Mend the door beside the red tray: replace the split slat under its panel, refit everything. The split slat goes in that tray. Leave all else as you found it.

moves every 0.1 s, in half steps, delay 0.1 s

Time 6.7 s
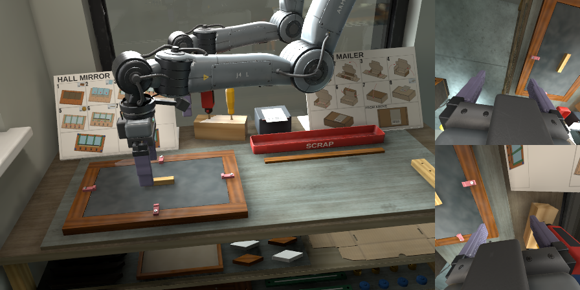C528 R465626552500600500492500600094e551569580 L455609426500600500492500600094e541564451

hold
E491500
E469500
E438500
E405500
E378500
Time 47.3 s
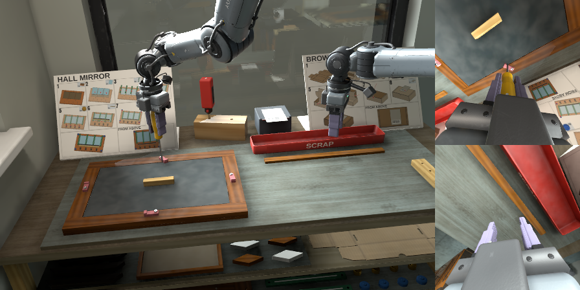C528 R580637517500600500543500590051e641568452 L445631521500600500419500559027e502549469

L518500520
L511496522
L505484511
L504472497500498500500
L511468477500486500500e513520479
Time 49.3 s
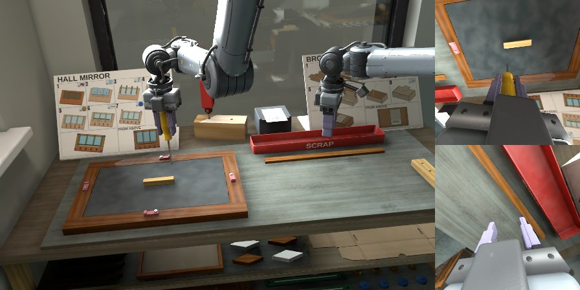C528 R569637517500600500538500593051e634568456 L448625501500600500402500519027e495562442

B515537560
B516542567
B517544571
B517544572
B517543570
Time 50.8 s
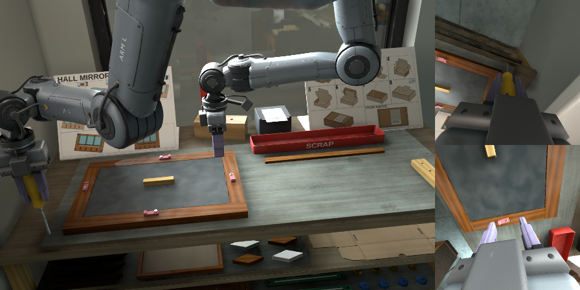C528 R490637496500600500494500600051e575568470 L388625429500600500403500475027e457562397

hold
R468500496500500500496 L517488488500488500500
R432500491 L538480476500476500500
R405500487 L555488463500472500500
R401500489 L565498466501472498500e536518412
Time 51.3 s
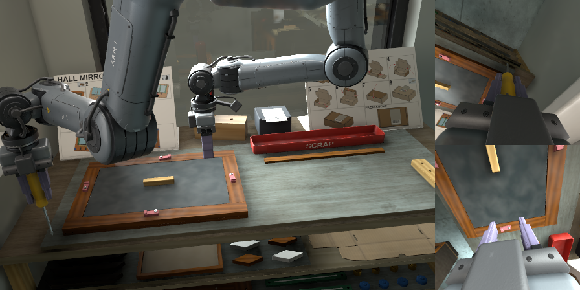C528 R477637494500600500494500600047e564570474 L395622424499600500408500461026e457565381

R400506490500498500500 L559504471500472497500e539514437
R400514487 L541506478498474499500e530508463
R404532488 L518504489500484500500e518504483
R414548491 Le505502496
R433548493
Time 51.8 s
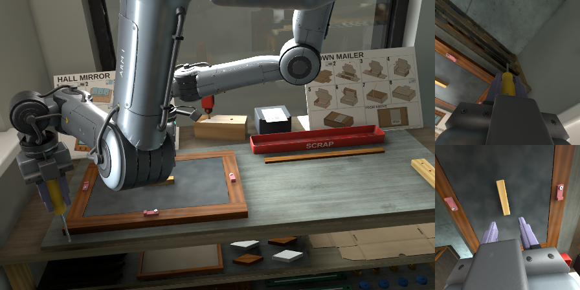C528 R451644491501600500493500600047e538568480 L404623419500600500416500446026e464567371

R452538494 L500500500
R478522496
R493506500
hold
R500500500
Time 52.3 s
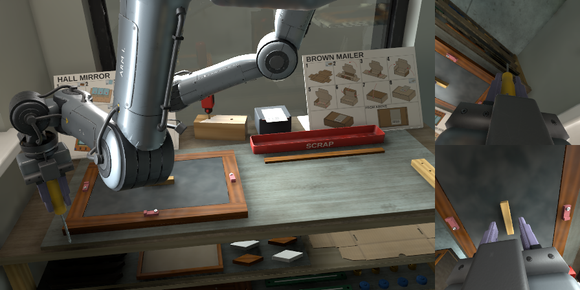C528 R445649490500600500493500600047e530565482 L405623419500600500416500446026e464567371

R501502498
R502516501
R502530501
R502532501
R500528500500500500460
R499520502500500500460
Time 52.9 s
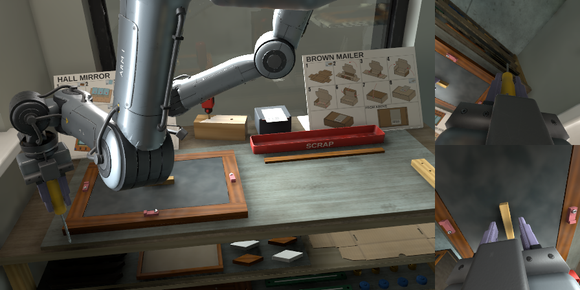C528 R445655490500600500493500600047e527564482 L405623419500600500416500446026e464567371

R500514500500500500460
R500508500500500500460
R500502500502500501470
hold
R499500502500500500500
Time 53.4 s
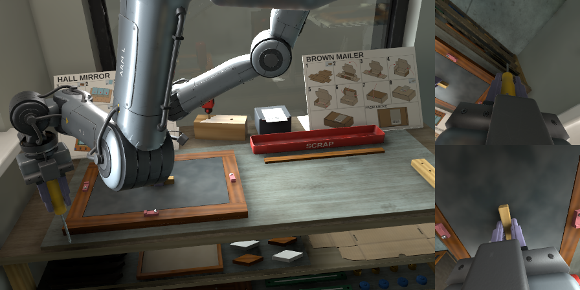C528 R445658490500600500492500600018e527564482 L405623419500600500416500446026e464567371

hold
hold
R500488500
R502472501
R510450500
R527438498
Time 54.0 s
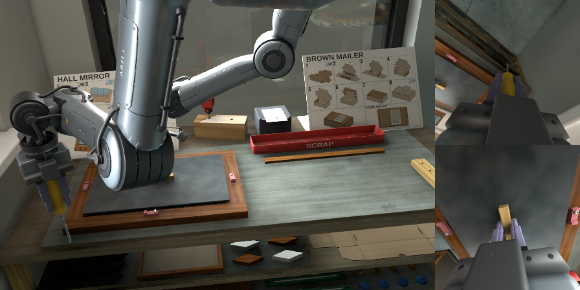C528 R446652490500600500493500600018e531566482 L404623419500600500416500446026e464567371

R561456495
R594484495
R612500494
R610498493
R608498493
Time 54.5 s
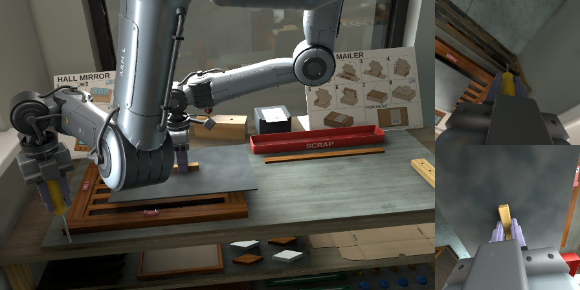C528 R470646489500600500492500600018e557570478 L405623419500600500416500446026e464567371

R609500494
R610500493
R610498493
R609498491
R609500494
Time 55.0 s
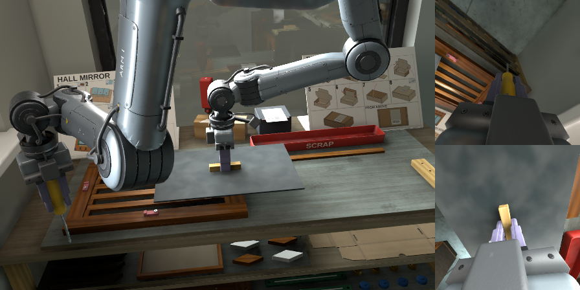C528 R501646487500600500492500600018e586565473 L405623419500600500416500446026e464567371

R609500494
R609498494
R610498493
R610500493
R609500494
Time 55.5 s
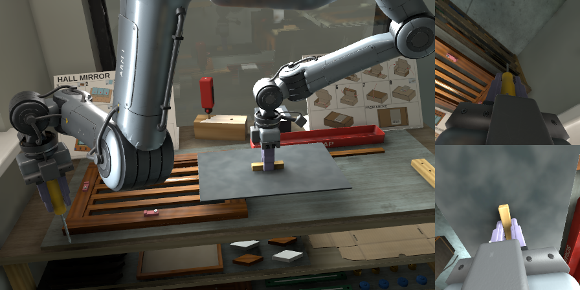C528 R531646485500600500493500600018e610551471 L404623419500600500416500446026e464567371

R609498494
R610500493
R606506495
R585526496
R560548497
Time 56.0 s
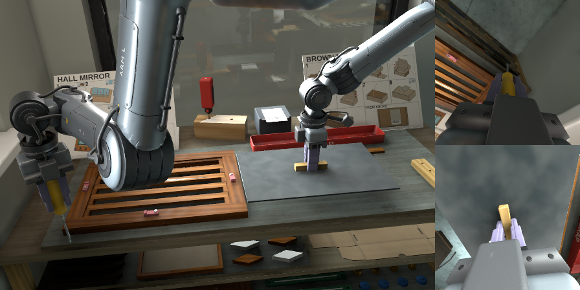C528 R559649483500600500493500600018e626534474 L405623419500600500416500446026e464567371

R528558496
R508554499
R500538500
R500522500500498500500
hold
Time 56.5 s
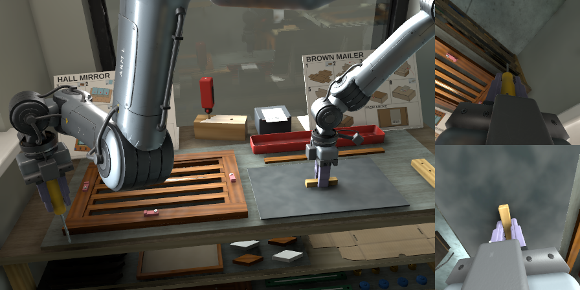C528 R563662483500600500492500600018e622539474 L404623419500600500416500446026e464567371

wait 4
R502500501
hold
hold
R500498500
hold
hold
hold
L500498500
hold
hold
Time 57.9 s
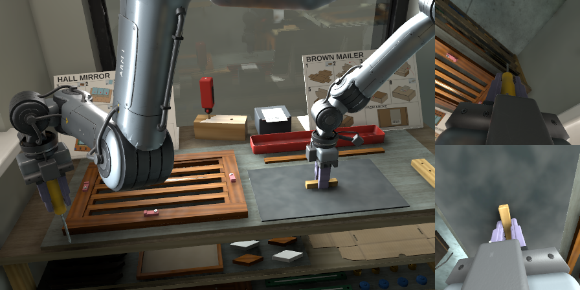C528 R563662483500600500492500600018e622539474 L404623419500600500416500446026e464567371

hold
R500500500500500500524
hold
hold
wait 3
R500496500
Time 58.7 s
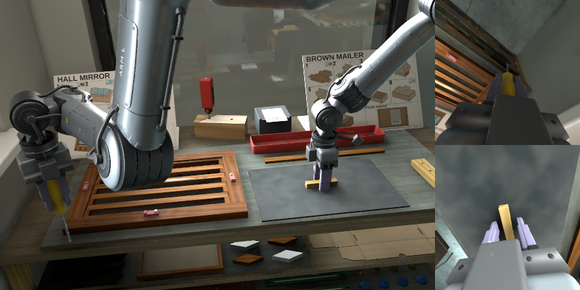C528 R563662483500600500492500600042e622539474 L405623419500600500416500446026e464567371

R502480501
R499462502
R485448504
R462446504
R428466509
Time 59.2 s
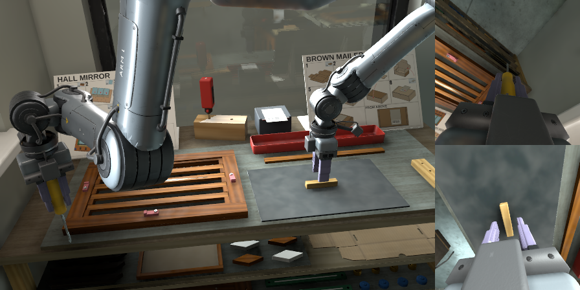C528 R559651484500600500492500600042e625535474 L405623419500600500416500446026e464567371

R402490511
R386500512
R389500512
R392500514
R392500514
